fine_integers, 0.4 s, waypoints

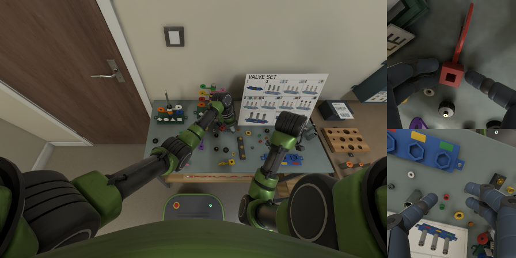R 384 -391 914, 0 0 -100, -38 93 0, 38, tips 0 -28 145, 12 27 147, -12 27 147. L 543 -174 783, 7 9 -99, -60 -80 -11, 32, tips 0 25 129, 12 -24 130, -12 -24 131. Base. Head 0 60. Camera 100 -2 1551, 50 0 -87, 0 -100 0
38430,-39080,91408,6066,-30819,48,3791,0,-2793,14530,1152,2707,14698,-1151,2710,14673,54257,-17369,78344,-28832,9589,-558,3207,0,2506,12924,1151,-2388,13047,-1152,-2434,13055,0,0,0,-11,10472

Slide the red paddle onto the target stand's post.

38434,-39073,91415,6066,-30818,56,3766,0,-2800,14526,1152,2697,14704,-1152,2721,14667,54366,-17240,78335,-28821,9588,-566,1991,0,2068,12923,1152,-1647,13046,-1152,-1825,13054,3,10,1,-14,10469
